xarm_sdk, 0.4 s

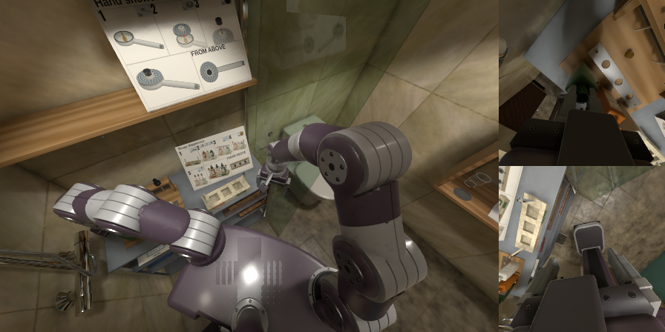R 345 55 354, 0 0 -100, 0 -100 0, 94. L 0 671 142, 1 1 -100, 100 -2 1, 22. Base. Camera 8 29 960, 54 20 -81, 35 -94 0
right.set_servo_cartesian([345.1, 55.4, 353.8, 179.9, 0.1, 0.0])
right.set_gripper_position(850)
left.set_servo_cartesian([-0.3, 671.4, 142.5, 179.4, -0.5, 88.8])
left.set_gripper_position(199)
base.move(0.0, 0.0, 0.0)

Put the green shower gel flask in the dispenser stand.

right.set_servo_cartesian([345.1, 55.7, 353.8, 179.9, 0.1, 0.0])
left.set_servo_cartesian([-0.9, 650.7, 176.8, 179.6, -0.9, 85.3])
left.set_gripper_position(110)
